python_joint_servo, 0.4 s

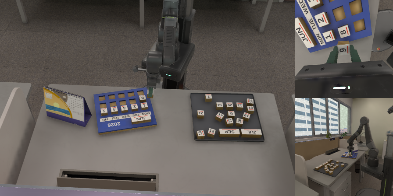R joints -19 26 108 -4 42 -89, 449 51 92, 8 -3 -100, -93 -36 -6, 32. Torso joints 411. Base. Camera 1607 509 1448, -61 -25 -75, -39 92 1
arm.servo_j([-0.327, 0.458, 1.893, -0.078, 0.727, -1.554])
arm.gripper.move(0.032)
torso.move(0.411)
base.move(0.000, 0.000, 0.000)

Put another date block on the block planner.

arm.servo_j([-0.104, 0.541, 1.814, -0.052, 0.685, -2.012])
arm.gripper.move(0.023)
